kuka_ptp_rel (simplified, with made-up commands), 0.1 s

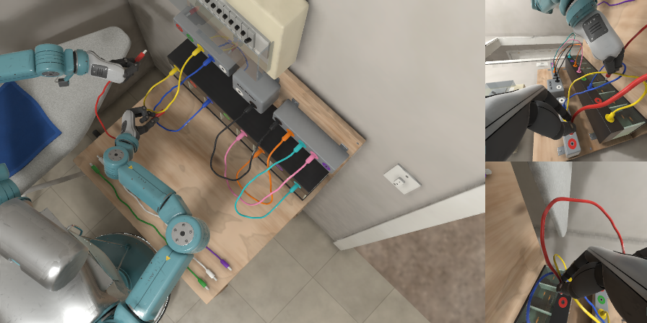R joints 113 -4 -97 94 35 -65 26, 559 161 135, 77 -16 -62, 25 97 7, 0, tips 15 40 125, 17 57 126, 6 44 69. L joints 143 65 -109 106 102 -39 -50, 611 260 283, 77 10 -63, -20 98 -9, 0, tips 14 -38 125, 16 -55 126, 7 -44 69. Torso joints 194. Base. Camera 420 -357 1486, 17 17 -97, 71 -70 0

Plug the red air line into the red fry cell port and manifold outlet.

R: PTP_REL {A1 -1.21, A2 0.95, A3 0.82, A4 -3.52, A5 1.33, A6 5.28, A7 -5.20}
R: GRIP(0.2)
L: PTP_REL {A1 -3.65, A2 -2.65, A3 2.34, A4 -6.30, A5 5.94, A6 -0.81, A7 -8.33}
